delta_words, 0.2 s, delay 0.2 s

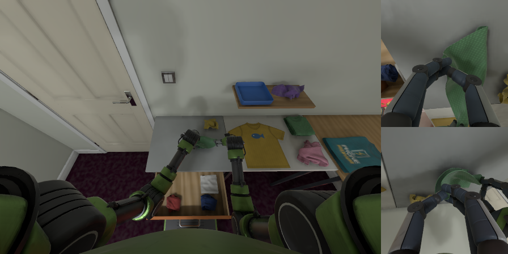R 187 782 420, -43 83 36, -83 -22 -51, 0, tips 0 -1 144, 12 2 146, -12 5 146. L 20 820 410, 0 100 -1, 25 1 97, 0, tips 0 -1 141, 12 5 144, -12 0 145. Base. Head 0 55. Camera 1693, 0 82 57, 100 0 0

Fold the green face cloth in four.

R left 11 up 37 away 30 tipaway 3 ccw 10 tipright 7t500527482i500478487m500477487 L left 18 up 51 away 32 tipaway 7 ccw 5 tipright 3t500479485i500518489m500521487 B500500500
